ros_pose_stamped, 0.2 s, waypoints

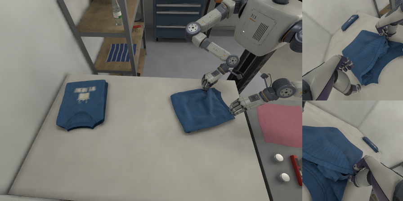R 464 74 830, 21 -1 -98, 97 -8 21, 0, tips 15 38 125, 22 51 126, 6 49 126, -12 47 122, -28 49 109. L 454 303 898, 7 1 -100, -90 43 -6, 57, tips 15 -11 124, 21 -83 126, 4 -83 125, -12 -83 121, -28 -85 109. Base. Camera 1064 439 1641, -24 -48 -84, -88 48 -2
right_pose: {position: {x: 0.4643, y: 0.0740, z: 0.8299}, orientation: {x: 0.733, y: 0.672, z: 0.073, w: 0.076}}
right_gripper: {position: 0.0000}
right_thumb: {thumb_x: 0.0155, thumb_y: 0.0383, thumb_z: 0.1251}
right_index: {index_x: 0.0222, index_y: 0.0510, index_z: 0.1259}
right_middle: {middle_x: 0.0058, middle_y: 0.0491, middle_z: 0.1260}
right_ring: {ring_x: -0.0125, ring_y: 0.0471, ring_z: 0.1218}
right_little: {little_x: -0.0280, little_y: 0.0493, little_z: 0.1092}
left_pose: {position: {x: 0.4544, y: 0.3029, z: 0.8977}, orientation: {x: -0.535, y: 0.844, z: -0.014, w: 0.030}}
left_gripper: {position: 0.0569}
left_thumb: {thumb_x: 0.0150, thumb_y: -0.0109, thumb_z: 0.1244}
left_index: {index_x: 0.0211, index_y: -0.0827, index_z: 0.1258}
left_middle: {middle_x: 0.0042, middle_y: -0.0830, middle_z: 0.1253}
left_ring: {ring_x: -0.0124, ring_y: -0.0833, ring_z: 0.1215}
left_little: {little_x: -0.0276, little_y: -0.0852, little_z: 0.1092}
base: {forward: 0.0000, left: 0.0000, turn_left: 0.000}

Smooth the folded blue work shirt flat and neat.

right_pose: {position: {x: 0.4621, y: 0.0758, z: 0.8359}, orientation: {x: 0.731, y: 0.672, z: 0.079, w: 0.088}}
right_thumb: {thumb_x: 0.0210, thumb_y: 0.0807, thumb_z: 0.1013}
right_index: {index_x: 0.0179, index_y: 0.0251, index_z: 0.1129}
right_middle: {middle_x: 0.0049, middle_y: 0.0368, middle_z: 0.1190}
right_ring: {ring_x: -0.0125, ring_y: 0.0476, ring_z: 0.1217}
right_little: {little_x: -0.0277, little_y: 0.0498, little_z: 0.1092}
left_pose: {position: {x: 0.4542, y: 0.3028, z: 0.8975}, orientation: {x: -0.535, y: 0.844, z: -0.014, w: 0.030}}
left_gripper: {position: 0.0574}
left_thumb: {thumb_x: 0.0152, thumb_y: -0.0103, thumb_z: 0.1248}
left_index: {index_x: 0.0209, index_y: -0.0823, index_z: 0.1258}
left_middle: {middle_x: 0.0042, middle_y: -0.0831, middle_z: 0.1253}
left_ring: {ring_x: -0.0125, ring_y: -0.0840, ring_z: 0.1215}
left_little: {little_x: -0.0270, little_y: -0.0854, little_z: 0.1096}
